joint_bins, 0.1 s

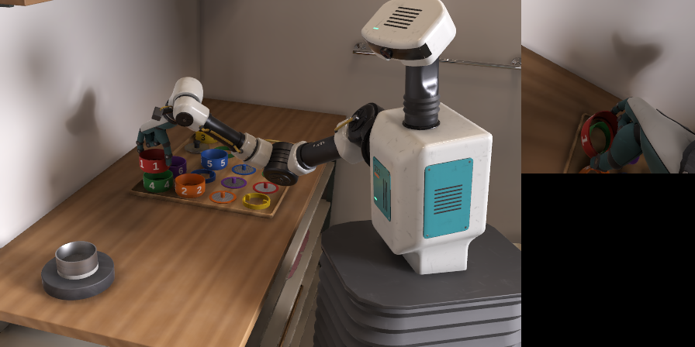R joints 39 47 97 23 -97 36, 530 -538 917, 0 -2 -100, 76 -65 1, 54, tips 16 0 125, 16 92 126, 6 45 63, -10 43 56, -22 42 51. Torso joints 227. Base. Camera 556 929 1543, -20 -89 -42, -98 20 4

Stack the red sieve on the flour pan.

134 114 129 120 124 117 103 128 128 128 128 128 128 128 128 128 128 128 128 128 128 128 128 128 128 128
